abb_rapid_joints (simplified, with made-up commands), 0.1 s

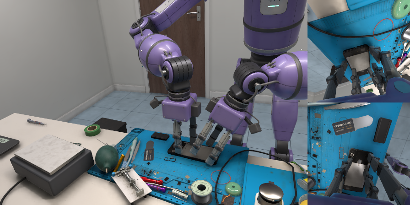R joints 48 55 -47 99 58 -82 -40, 491 -223 27, -1 0 -100, -100 5 1, 46. L joints 55 22 -53 89 47 -68 -32, 490 -142 28, 10 -43 -90, 99 -4 13, 74. Torso joints 495. Camera 1068 -2 464, -80 -43 -42, -43 90 -10
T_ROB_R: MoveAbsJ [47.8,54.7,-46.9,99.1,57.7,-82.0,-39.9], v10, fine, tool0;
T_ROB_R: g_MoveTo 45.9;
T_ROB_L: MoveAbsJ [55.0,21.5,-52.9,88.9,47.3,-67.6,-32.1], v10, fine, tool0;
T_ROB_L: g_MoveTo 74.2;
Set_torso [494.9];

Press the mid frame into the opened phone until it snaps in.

T_ROB_R: MoveAbsJ [47.1,54.7,-47.1,99.2,57.0,-80.9,-39.9], v100, fine, tool0;
T_ROB_R: g_MoveTo 43.1;
T_ROB_L: MoveAbsJ [55.2,21.5,-52.9,89.3,47.1,-68.1,-31.6], v40, fine, tool0;
T_ROB_L: g_MoveTo 71.4;
Set_torso [493.9];
